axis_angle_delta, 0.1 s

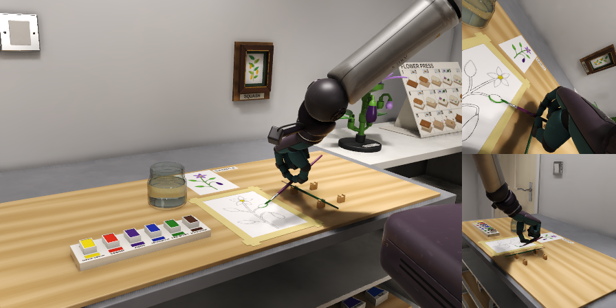R 509 153 46, 11 -26 -96, 94 34 1, 0, tips 17 37 106, 19 53 109, 7 44 65, -10 42 58, -21 40 53. Base. Camera -306 469 359, 94 -20 -28, -19 -98 4

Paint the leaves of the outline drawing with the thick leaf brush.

position: -0.5 1.2 0.0; rotation: -0.27 -0.93 -0.24 0.1; gripper: 0.1; thumb: 0.0 0.3 -0.1; index: 0.1 -0.4 -0.2; middle: 0.0 0.0 0.1; ring: 0.0 0.0 0.0; little: 0.1 0.0 0.0
base: 0.0 0.0 0.0
